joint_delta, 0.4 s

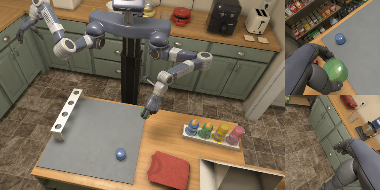R joints 17 112 50 95 -83 -109 -58, 257 -545 406, 0 0 -100, 58 -82 0, 96, tips 15 -12 123, 21 106 124, 4 106 125, -13 107 122, -28 104 102. L joints 71 95 -88 113 82 -53 41, 472 208 177, -3 -21 -98, -99 17 -1, 48, tips 15 -15 124, 23 -78 125, 6 -78 125, -10 -42 56, -22 -41 51. Torso joints 613. Base. Camera 1207 254 1113, -68 -7 -73, -17 98 7

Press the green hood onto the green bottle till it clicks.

R500501499498500500501500 L644463545398662451196485t501480497i499510498m500510497r500500500l501501501 T499 B500500500
